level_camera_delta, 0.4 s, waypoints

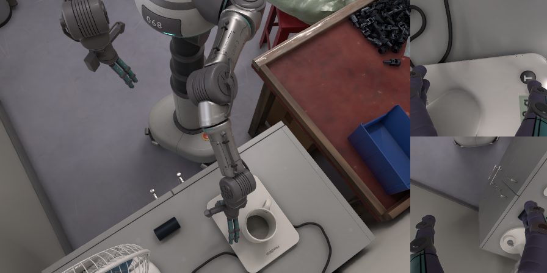R -195 627 385, 0 100 0, 90 0 -44, 83, tips 0 -50 96, 8 49 97, -8 49 97. L 54 901 110, -11 93 -35, -32 30 90, 83, tips 0 54 93, 8 -54 94, -8 -53 94. Camera 966, 0 93 36, 100 0 0

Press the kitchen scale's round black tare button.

R500500500 L500505500499502499500t500500500i500499500m500499500
